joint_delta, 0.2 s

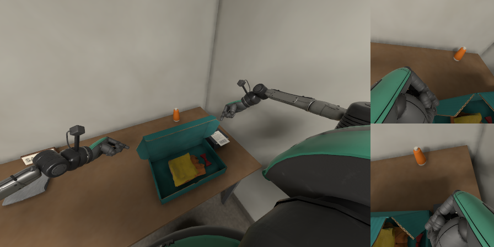R joints 45 79 -56 73 121 -58 14, 463 -448 257, -15 71 -69, 89 -21 -41, 0, tips 21 44 81, 17 47 124, 6 44 75, -10 40 66, -23 39 60. L joints 61 56 -82 108 64 -27 82, 480 48 261, -10 -79 -60, -98 -4 20, 0, tips 21 -44 80, 17 -48 124, 6 -44 74, -10 -40 66, -22 -39 60. Torso joints 421. Base. Head -26 41. Camera 79 -37 688, 67 -33 -66, -43 -90 0

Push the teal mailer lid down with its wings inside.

R507484506476506489512500t500500501i500501501m500500500r500500500l500500500 L513467494457585497451500t500500500i500499500m500501501r500500500l500500500 B500500500
